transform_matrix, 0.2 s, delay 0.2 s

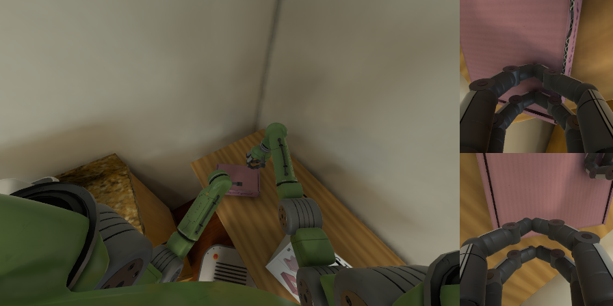R 547 -33 171, -2 27 -96, -6 96 28, 0, tips 18 -10 144, 18 1 143, -18 5 143, -18 -7 143. L 452 98 93, 40 3 -91, -91 -6 -41, 0, tips 19 2 145, 18 -8 146, -18 -6 147, -18 4 146. Base. Camera 105 12 852, 59 10 -80, 16 -99 0
right matrix: -0.998 -0.063 -0.020 0.547 -0.066 0.959 0.275 -0.033 0.002 0.275 -0.961 0.171; gripper: 0.000; thumb: 0.018 -0.010 0.144; index: 0.018 0.001 0.143; middle: -0.018 0.005 0.143; ring: -0.018 -0.007 0.143
left matrix: 0.063 -0.912 0.405 0.452 -0.998 -0.056 0.029 0.098 -0.004 -0.406 -0.914 0.093; gripper: 0.000; thumb: 0.019 0.002 0.145; index: 0.018 -0.008 0.146; middle: -0.018 -0.006 0.147; ring: -0.018 0.004 0.146
base: 0.000 0.000 0.000

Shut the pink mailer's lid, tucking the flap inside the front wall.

right matrix: -0.998 -0.063 -0.021 0.547 -0.066 0.959 0.274 -0.033 0.003 0.275 -0.961 0.171; gripper: 0.003; thumb: 0.018 -0.014 0.145; index: 0.018 0.006 0.145; middle: -0.018 0.008 0.145; ring: -0.018 -0.010 0.145
left matrix: 0.063 -0.912 0.404 0.452 -0.998 -0.056 0.028 0.098 -0.003 -0.405 -0.914 0.093; gripper: 0.001; thumb: 0.019 -0.020 0.131; index: 0.018 0.026 0.123; middle: -0.018 0.030 0.122; ring: -0.018 -0.031 0.122
